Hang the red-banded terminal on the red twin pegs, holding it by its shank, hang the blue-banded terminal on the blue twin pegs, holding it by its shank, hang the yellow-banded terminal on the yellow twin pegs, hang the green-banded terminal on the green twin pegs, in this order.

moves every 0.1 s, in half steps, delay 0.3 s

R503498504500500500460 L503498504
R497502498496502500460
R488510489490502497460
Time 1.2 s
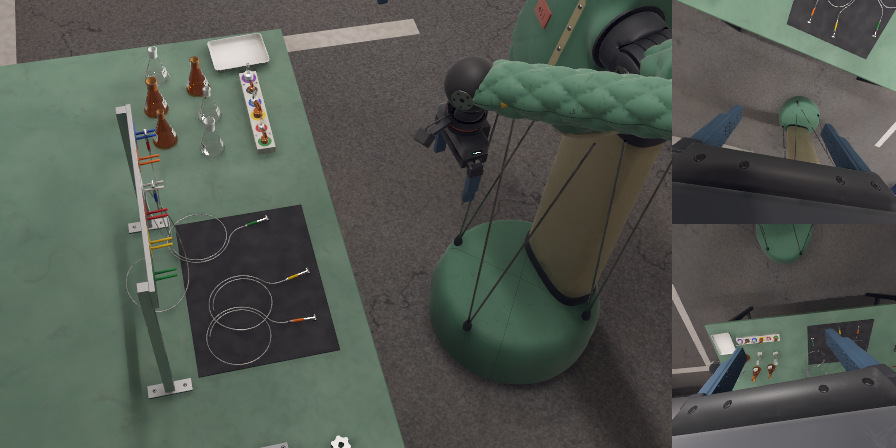C553 R525777612500600500535500406110e508740735 L561793501500600500465500594110e675707454

R476518477482504495460 L501496503
R464528466474508493460
R456534460469510490471e490554515
R452538455466512488500
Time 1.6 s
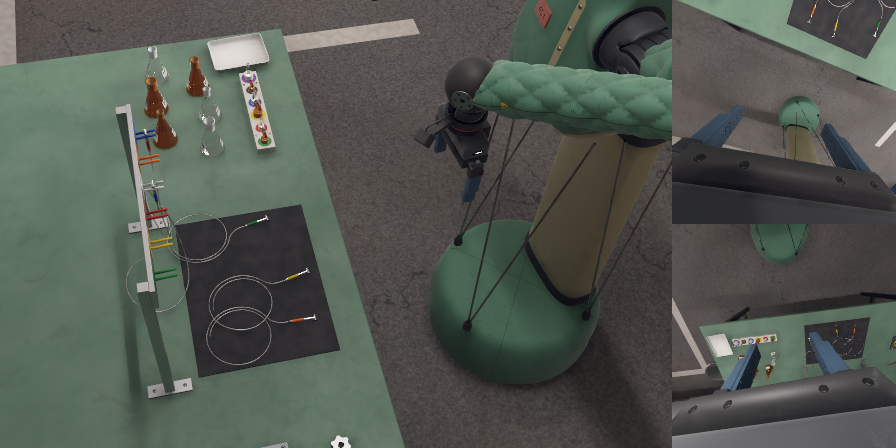C553 R524778609501600495534495406068e508742735 L561793501500600500465500594110e675707454

R455536454464512487500
R453536453464512487500
R453534453463512484500
R454532456466512483500e492564510
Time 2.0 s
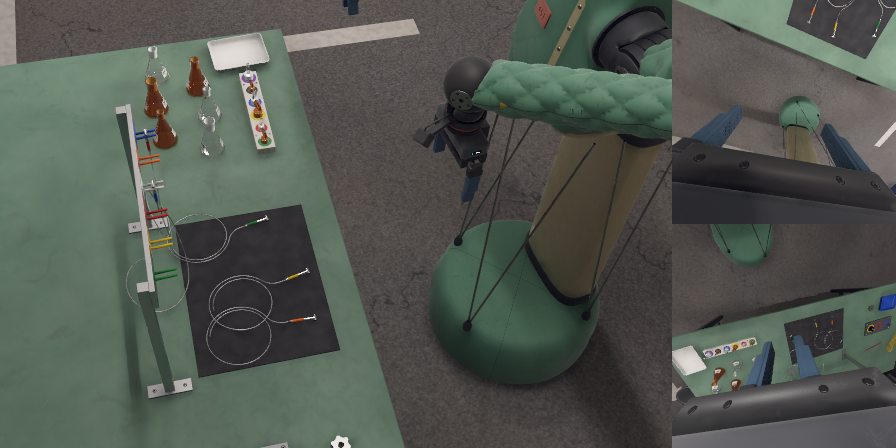C553 R515785601507597477526476407029e506752738 L560793501500600500465500594110e674707454

R454532456465512481500e493564505
R455528457467512482500e492564502
R455528457467512482500e492562498
R454528459468514480500
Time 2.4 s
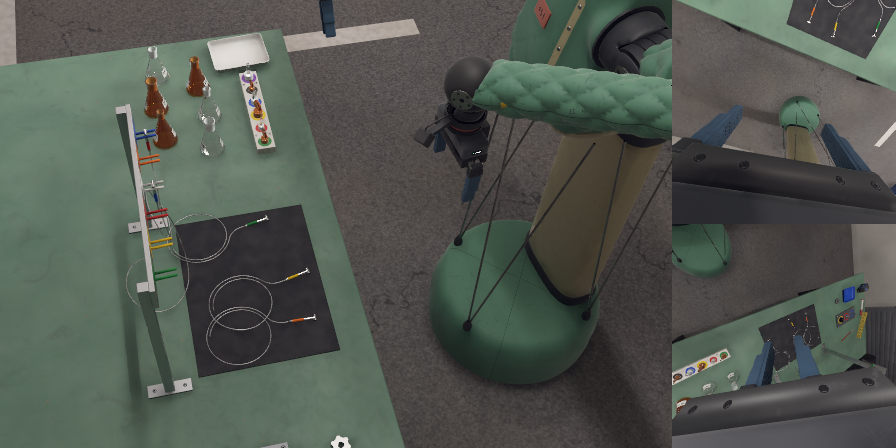C553 R504794590516585450512448416029e505766742 L560793501500600500465500594110e675707454

R456526460469514478500
R455524461470514476500
R457522462470514476500
R457524462471516477500
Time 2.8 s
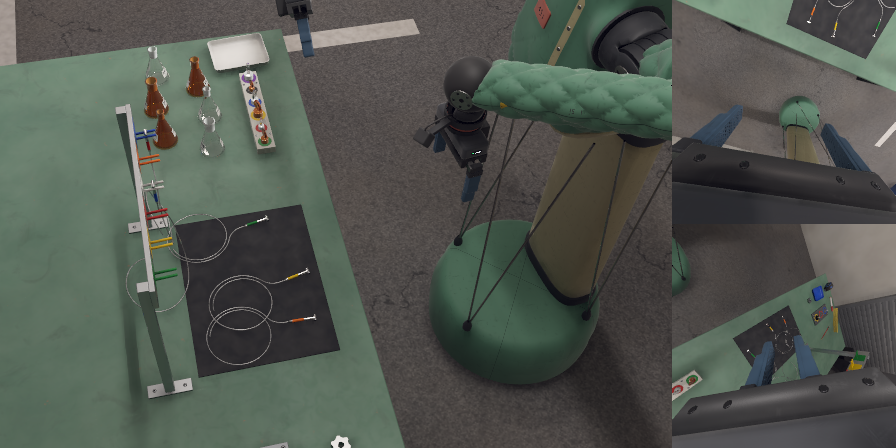C553 R494800581521568430496429429029e504778742 L560793501500600500465500594110e675707454

R458522465472516476500
R457520467473516474500e494564478
R457518469475518475500e497566477
R456518469476520473500e497570473
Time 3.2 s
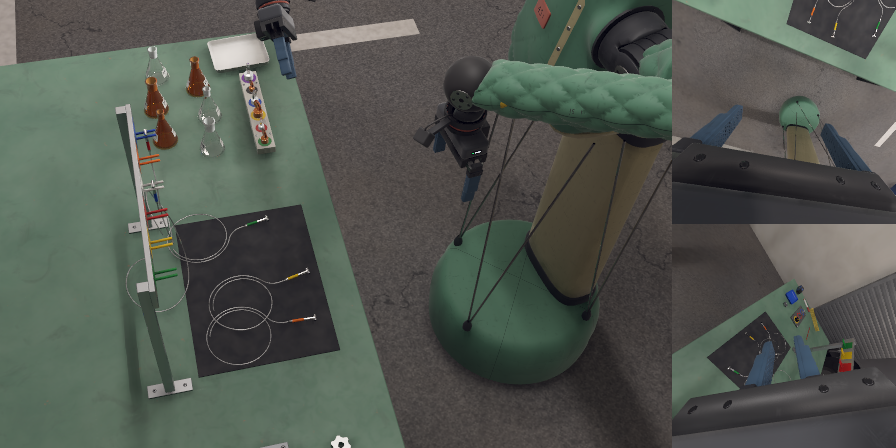C553 R484805572524549416476419446029e503791741 L560793501500600500465500594110e675707454

R457518469478520474500e498570471
R458520472478520474500e499570472
R457516474478522474500e500566470
R459516475481522473500e500560470
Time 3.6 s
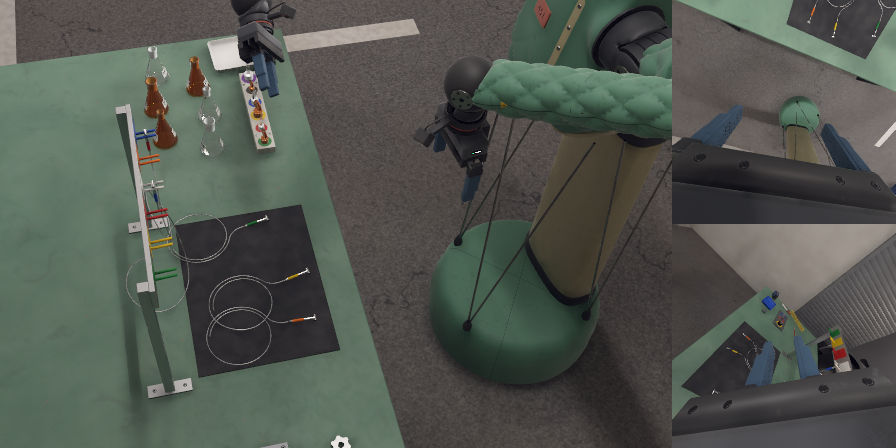C553 R474810565520529406454418465029e502804737 L560793501500600500465500594110e675706454

R460512478482524474500e500552470
R460512478482524474500e500550470
R462512479482526474500
R462512481485526473500
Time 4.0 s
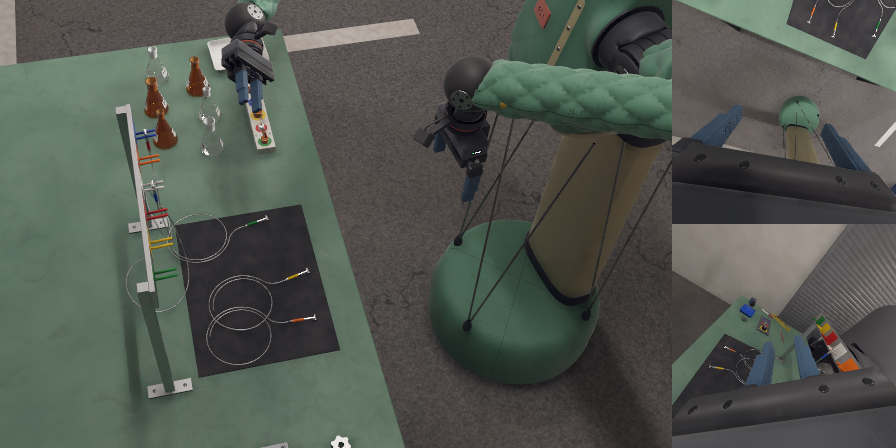C553 R465814559509512401435425485029e503816733 L560793501500600500465500594110e675707454

R463510484486528476500
R463510484486530476500
R467510486488530477500
R466508488488530477500
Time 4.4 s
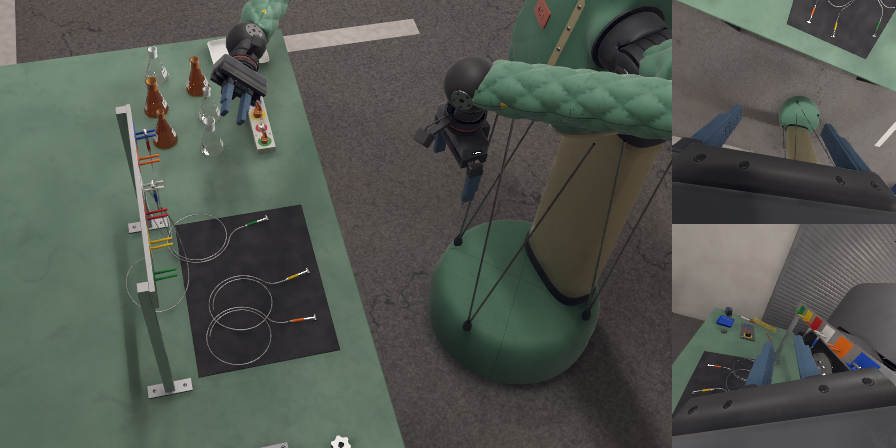C553 R456817554492501400421439506029e503822729 L560793501500600500465500594110e675707454

R466506490489532478500
R470508492490532481500
R472504493490532481500
R472508496490534481500
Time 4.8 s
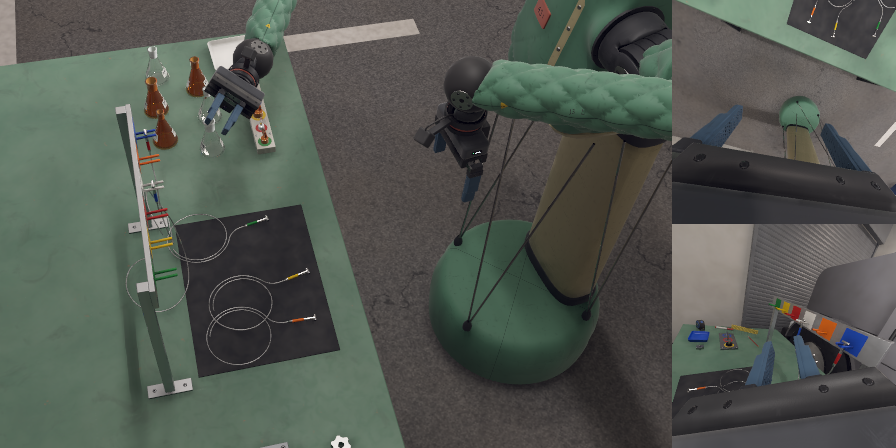C553 R448820551470495405416455529029e501821725 L561793501500600500465500594110e675707454

R471504498489536483500
R473504499491536483500
R478504499491534483500
R478502502492534486500
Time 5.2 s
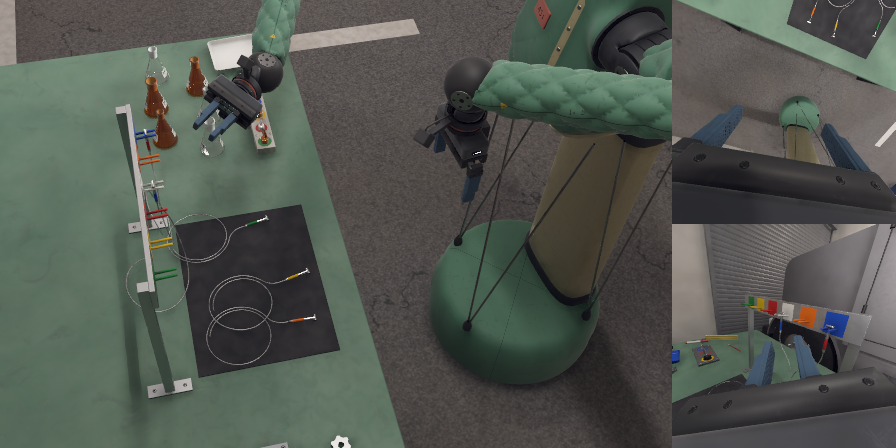C553 R442822549447494415420470552029e498816720 L561793501500600500465500594110e675707454

R481502501491536488500
R482500504491538488500
R485502506491538488500
R486500508490538490500
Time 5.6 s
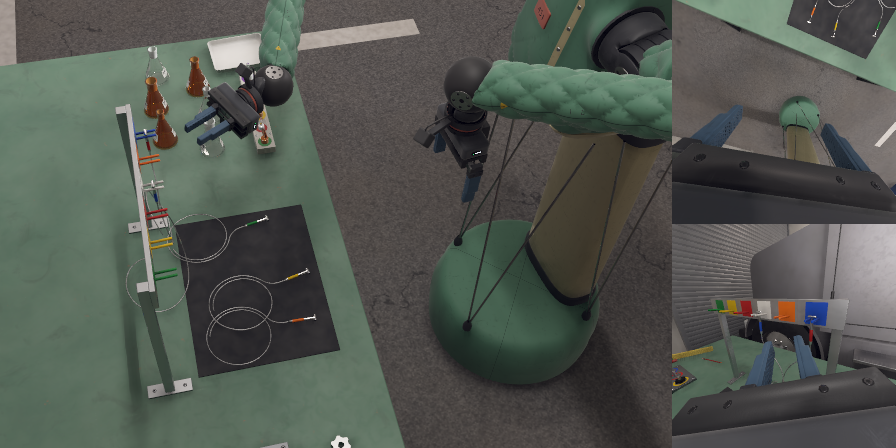C553 R436823549427496431433482572029e496817713 L560793501500600500465500594110e675707454

R487500507490538492500
R489498508490538492500
R487498507490536494500
R480502503491530495500
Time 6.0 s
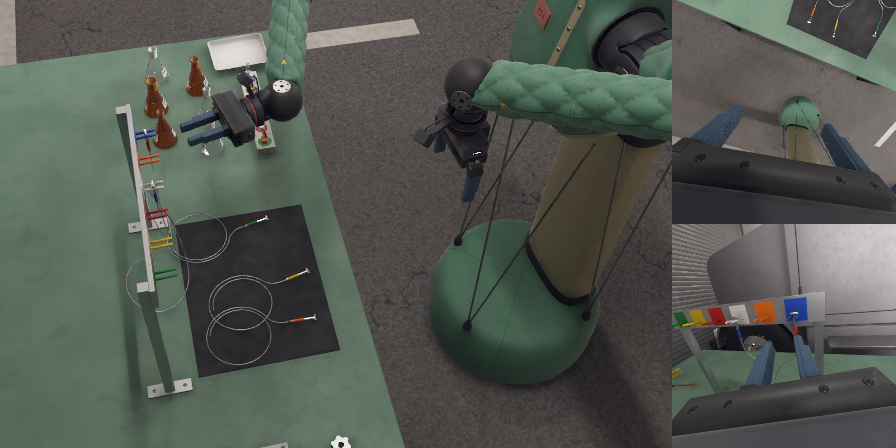C553 R433824549413498451451491587029e495822702 L561793501500600500465500594110e675707454

R474502497495518497500
R471498495497508501500
R478498499
R490496501
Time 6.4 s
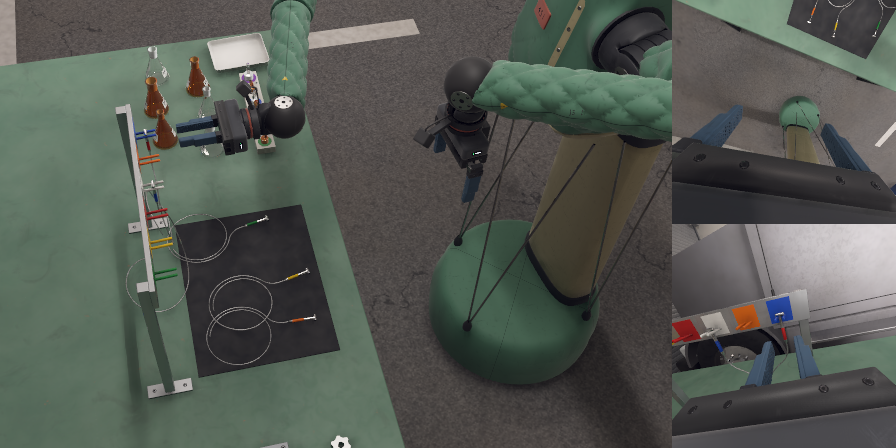C553 R429825549403501475475500597029e494827690 L561793501500600500465500594110e675707455

hold
hold
hold
R502496501
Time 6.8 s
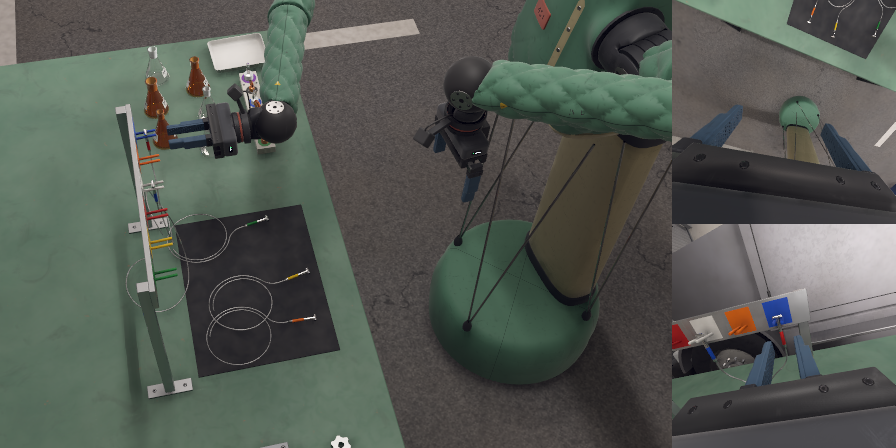C553 R425825549403500477477500597029e494827687 L560793501500600500465500594110e675706455

hold
R503494504
hold
hold
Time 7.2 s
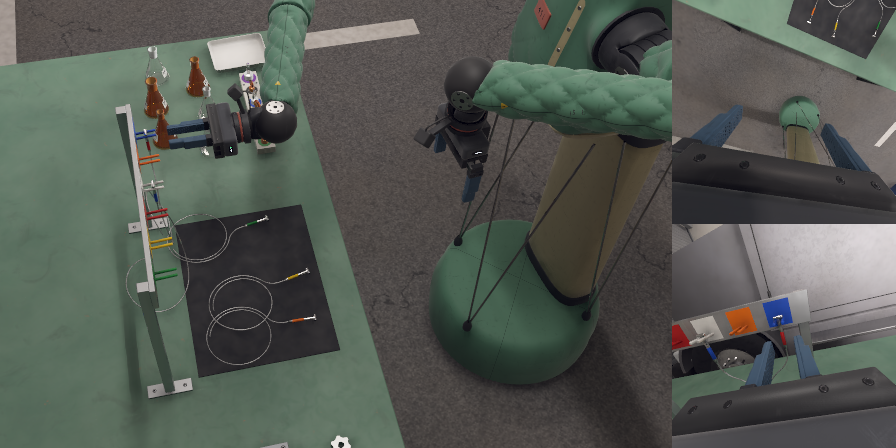C553 R425825548403500477477500597029e494827687 L561793501500600500465500594110e675707454

R503496504
hold
R499496502
R486498497
R473500492
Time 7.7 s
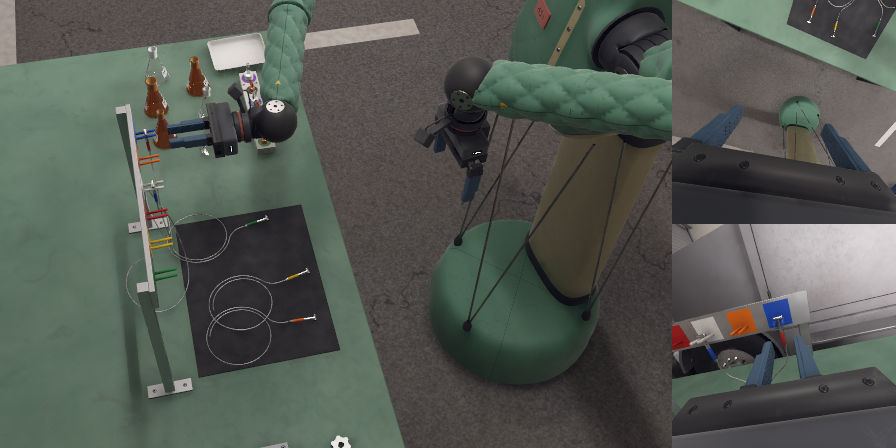C553 R425825549403500477477500597029e494827687 L561793501500600500465500594110e675706455

R463502489
R459500491500498500500
R465498492
R474496497
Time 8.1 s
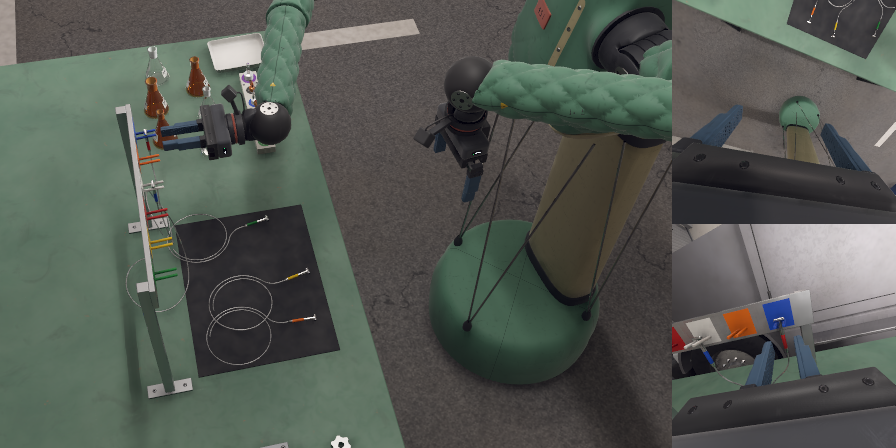C553 R422825547403500477477500597029e494827685 L561793501500600500465500594110e675706455

R487496499
hold
hold
R501496503500500500472
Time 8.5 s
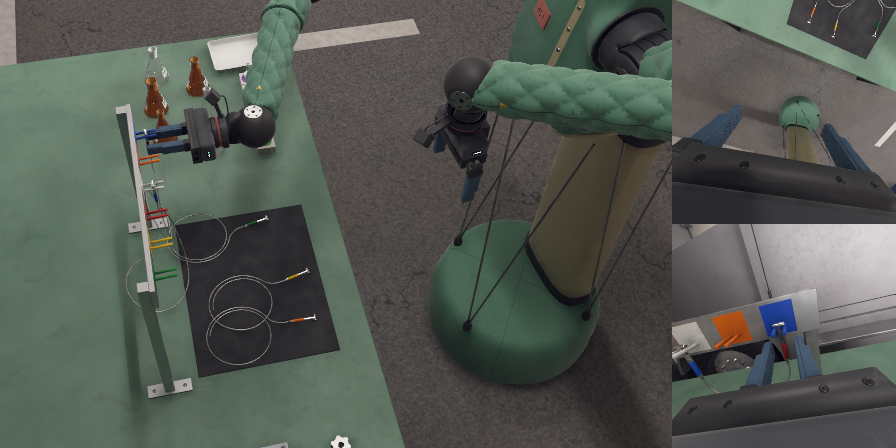C553 R414826545403500476476500597029e494826682 L560793501500600500465500594110e675706455

hold
hold
hold
hold
hold
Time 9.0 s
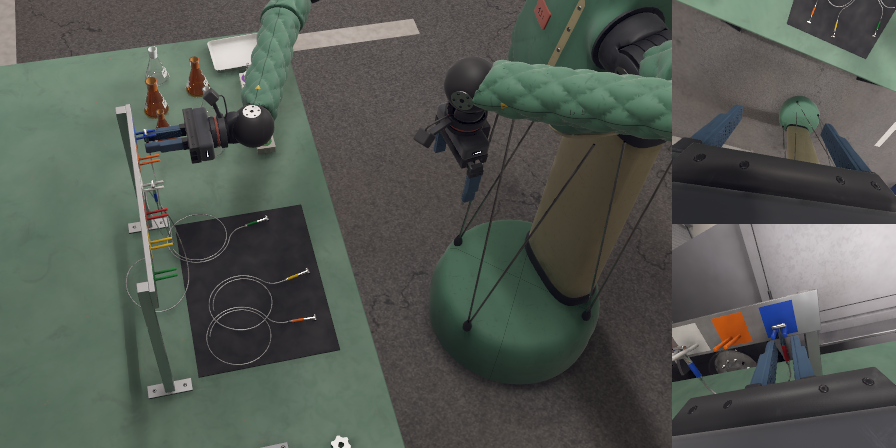C553 R413825545403500476476500597010e494826682 L561793501500600500465500594110e675706455

hold
R503498504
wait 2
R514494508
R526490510
R533490511
R534488512
R532480520
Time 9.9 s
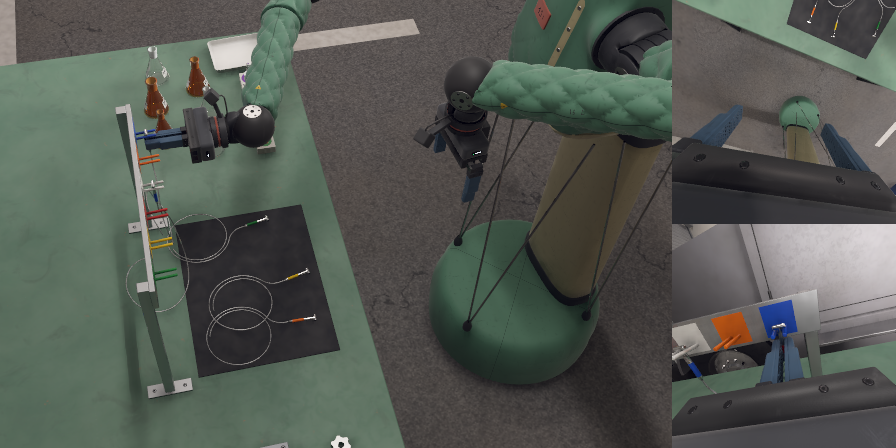C553 R414825545403500476476500597005e494826683 L560793501500600500465500594110e675706455

R530464528
R535440531e494474519
R544422527
R545414502
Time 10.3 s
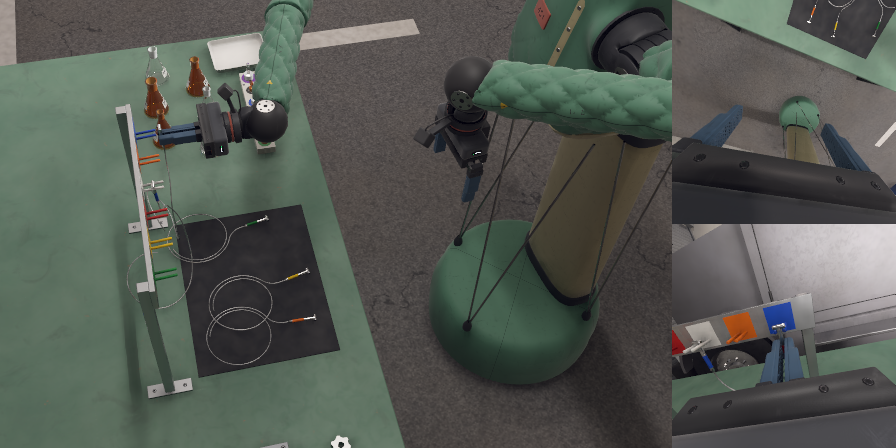C553 R420824547403500476476500597005e494826686 L561793501500600500465500594110e675706455

R543418469
R527440430
R509468406
R499500399 L502498501
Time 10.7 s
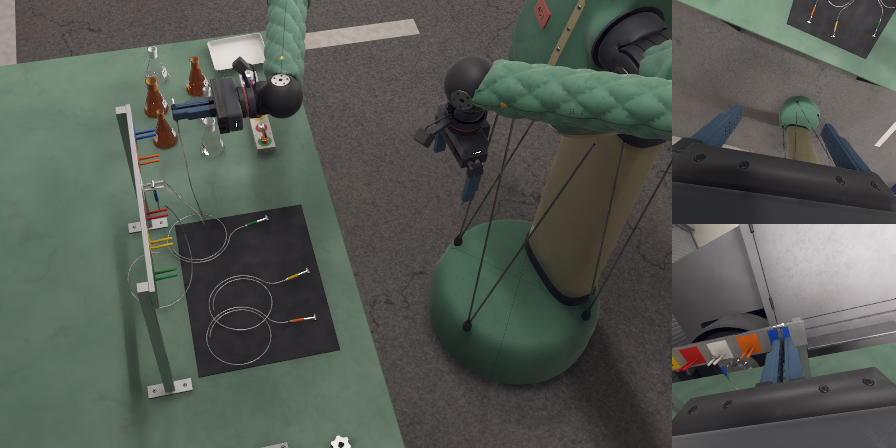C553 R428811552403500476476500597005e492820690 L561793501500600500465500594110e675706454

R498520401500500500500
R500538409e512510397
R505548413 L502494508
R507554417
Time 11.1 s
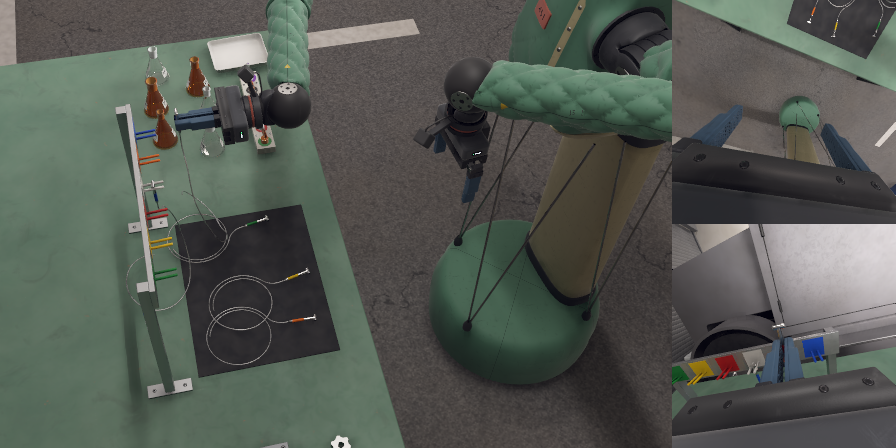C553 R432802533403500476476500597005e491817672 L561793501500600500465500594110e675706454

R508558415
R508556424
R508550436
R506538456
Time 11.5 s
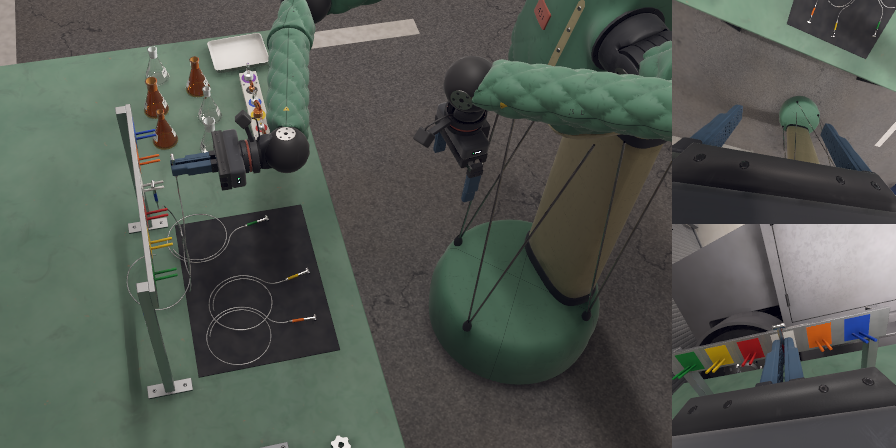C553 R432812514403500477477500597005e494820653 L561793501500600500465500594110e675706455

R505520475
R502508492
R502500501
hold
